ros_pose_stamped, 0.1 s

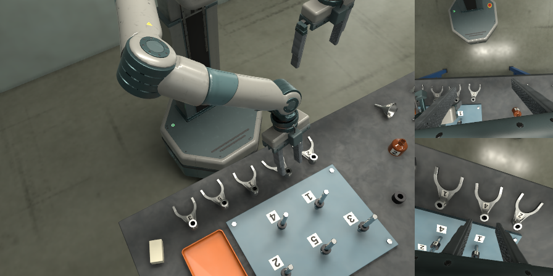R 671 -133 72, 29 2 -96, -4 100 0, 55. L 520 46 300, 0 0 -100, 0 100 0, 128. Camera 940 -532 979, -46 24 -86, 56 83 -7
right_pose: {position: {x: 0.6715, y: -0.1326, z: 0.0715}, orientation: {x: -0.021, y: 0.989, z: 0.005, w: 0.145}}
right_gripper: {position: 0.0551}
left_pose: {position: {x: 0.5201, y: 0.0465, z: 0.3004}, orientation: {x: 0.000, y: -1.000, z: -0.001, w: 0.001}}
left_gripper: {position: 0.1280}

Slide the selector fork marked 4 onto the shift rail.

right_pose: {position: {x: 0.6727, y: -0.1327, z: 0.0405}, orientation: {x: -0.021, y: 0.989, z: 0.005, w: 0.145}}
left_pose: {position: {x: 0.5203, y: 0.0464, z: 0.3003}, orientation: {x: 0.000, y: -1.000, z: 0.000, w: 0.001}}
